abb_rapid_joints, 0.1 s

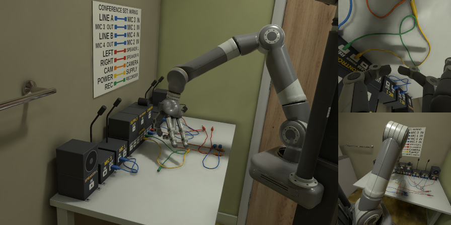R joints 2 25 45 106 -25 55 -149, 487 352 89, 2 23 -97, -100 1 -2, 15, tips 0 -20 158, 30 125 157, 0 18 160, -30 123 158. Torso joints 562. Camera -430 1059 574, 74 -60 -30, -61 -79 7
MoveAbsJ [2.2,25.2,44.9,105.5,-24.9,54.8,-149.4], vmax, fine, tool0;
g_MoveTo 15.0;
Set_thumb [0.0,-20.3,158.2];
Set_index [30.3,124.9,156.6];
Set_middle [0.0,18.0,159.9];
Set_ring [-30.3,123.4,158.2];
Set_torso [562.4];

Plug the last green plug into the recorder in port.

MoveAbsJ [3.5,26.7,49.0,105.0,-27.7,60.5,-163.1], vmax, fine, tool0;
g_MoveTo 14.9;
Set_thumb [0.0,-20.1,158.4];
Set_index [30.3,125.7,156.3];
Set_middle [0.0,18.4,160.1];
Set_ring [-30.3,125.8,156.1];
